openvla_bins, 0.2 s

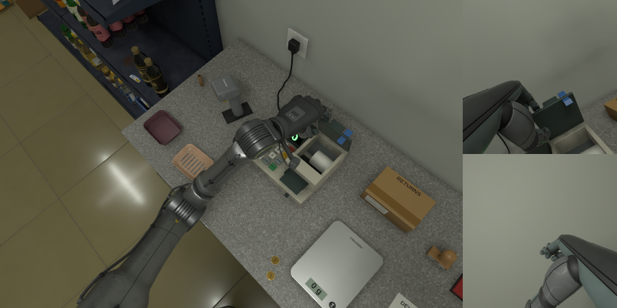R 293 -45 254, -17 -94 29, 99 -17 1, 114, tips 18 -13 147, 25 124 148, 5 125 149, -15 125 145, -33 123 122. L 249 -81 860, 53 14 84, -59 77 25, 15, tips 18 -33 148, 18 -79 150, 8 -52 89, -12 -48 79, -25 -47 71. Camera 960, -10 -41 -91

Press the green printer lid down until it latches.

128 128 128 128 128 128 255 128 128 128 128 128 128 128 128 128 128 128 128 128 128 128 118 143 135 132 150 127 33 128 128 128 128 128 128 128 128 128 128 128 128 128 128 128
